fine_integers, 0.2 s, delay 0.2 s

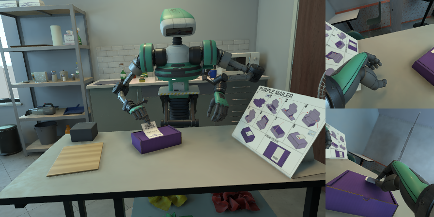R 466 -158 110, 51 52 -68, 67 24 70, 0, tips 16 41 124, 17 52 125, 6 44 65, -10 42 58, -22 41 53. L 433 164 123, 7 -42 -90, -96 -28 5, 46, tips 15 -17 124, 21 -78 126, 4 -77 125, -12 -78 121, -27 -79 109. Base. Camera 1497 8 456, -96 -8 -25, -7 100 -5
46603,-15845,11026,14121,23279,11579,0,1573,4110,12403,1696,5250,12511,639,4411,6532,-1020,4215,5755,-2152,4127,5265,43348,16444,12330,22467,-16714,4571,4569,1465,-1656,12419,2067,-7752,12558,385,-7699,12514,-1226,-7757,12121,-2698,-7947,10898,0,0,0

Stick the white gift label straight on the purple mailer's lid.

45957,-16249,9081,14101,23265,11576,0,1673,4613,12202,1796,4651,12321,639,4511,6433,-1032,4216,5726,-2138,4137,5254,43365,16448,12343,22470,-16711,4566,4565,1450,-1669,12419,2070,-7746,12561,389,-7706,12510,-1223,-7776,12124,-2703,-7962,10897,-2,16,-1
